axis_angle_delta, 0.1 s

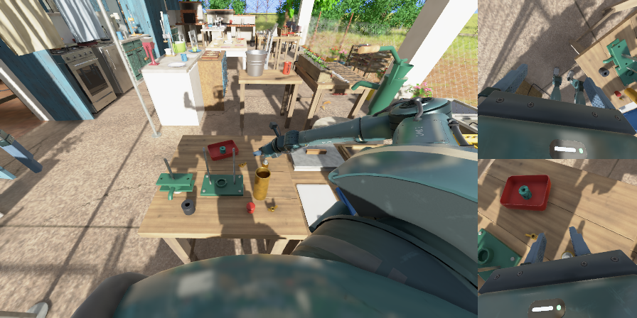R 510 -460 80, 71 7 -70, 9 -100 -1, 46. L 541 232 329, 0 0 -100, 0 -100 0, 110. Base. Head -35 43. Camera 97 -48 574, 59 -42 -69, -58 -82 0

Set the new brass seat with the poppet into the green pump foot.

right position: -4.2 -1.2 -1.1; rotation: 0.00 0.00 1.00 2.2
base: 0.0 0.0 0.0
